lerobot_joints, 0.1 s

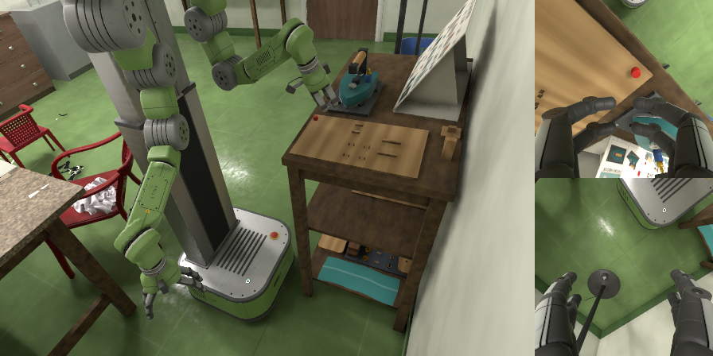R joints 68 -35 39 78 150 99 29, 175 -429 689, 0 0 -100, 60 80 0, 126, tips 18 -74 147, 18 74 147, -18 74 147, -18 -74 147. L joints -8 -34 41 117 105 144 73, 376 228 925, 25 26 -93, -65 76 4, 19, tips 19 18 131, 18 -18 130, -18 -18 130, -18 18 130. Torso joints 734. Base. Camera 692 -651 1483, -42 61 -67, 88 45 -14
{"right_j1.pos": 67.8, "right_j2.pos": -34.8, "right_j3.pos": 39.1, "right_j4.pos": 78.0, "right_j5.pos": 149.6, "right_j6.pos": 99.1, "right_j7.pos": 29.0, "right_grip.pos": 100, "right_thumb_x.pos": 18.4, "right_thumb_y.pos": -73.9, "right_thumb_z.pos": 146.7, "right_index_x.pos": 18.4, "right_index_y.pos": 73.7, "right_index_z.pos": 146.7, "right_middle_x.pos": -18.4, "right_middle_y.pos": 73.7, "right_middle_z.pos": 146.7, "right_ring_x.pos": -18.4, "right_ring_y.pos": -73.7, "right_ring_z.pos": 146.7, "left_j1.pos": -8.3, "left_j2.pos": -33.6, "left_j3.pos": 40.6, "left_j4.pos": 117.4, "left_j5.pos": 105.1, "left_j6.pos": 143.9, "left_j7.pos": 73.2, "left_grip.pos": 15, "left_thumb_x.pos": 18.7, "left_thumb_y.pos": 17.8, "left_thumb_z.pos": 130.9, "left_index_x.pos": 18.4, "left_index_y.pos": -17.5, "left_index_z.pos": 130.1, "left_middle_x.pos": -18.4, "left_middle_y.pos": -17.6, "left_middle_z.pos": 130.2, "left_ring_x.pos": -18.4, "left_ring_y.pos": 17.8, "left_ring_z.pos": 130.2, "t1.pos": 734.0, "forward.pos": 0.0, "left.pos": 0.0, "turn_left.pos": 0.0}

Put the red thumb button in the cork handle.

{"right_j1.pos": 67.8, "right_j2.pos": -34.8, "right_j3.pos": 39.1, "right_j4.pos": 78.0, "right_j5.pos": 149.6, "right_j6.pos": 99.1, "right_j7.pos": 29.0, "right_grip.pos": 100, "right_thumb_x.pos": 18.4, "right_thumb_y.pos": -73.8, "right_thumb_z.pos": 146.7, "right_index_x.pos": 18.4, "right_index_y.pos": 73.6, "right_index_z.pos": 146.7, "right_middle_x.pos": -18.4, "right_middle_y.pos": 73.6, "right_middle_z.pos": 146.7, "right_ring_x.pos": -18.4, "right_ring_y.pos": -73.6, "right_ring_z.pos": 146.7, "left_j1.pos": -9.2, "left_j2.pos": -34.8, "left_j3.pos": 35.3, "left_j4.pos": 122.0, "left_j5.pos": 105.4, "left_j6.pos": 141.6, "left_j7.pos": 82.9, "left_grip.pos": 15, "left_thumb_x.pos": 18.7, "left_thumb_y.pos": 17.8, "left_thumb_z.pos": 130.9, "left_index_x.pos": 18.4, "left_index_y.pos": -17.7, "left_index_z.pos": 130.2, "left_middle_x.pos": -18.4, "left_middle_y.pos": -17.8, "left_middle_z.pos": 130.4, "left_ring_x.pos": -18.4, "left_ring_y.pos": 17.4, "left_ring_z.pos": 130.2, "t1.pos": 734.0, "forward.pos": -0.2, "left.pos": 0.0, "turn_left.pos": 0.0}
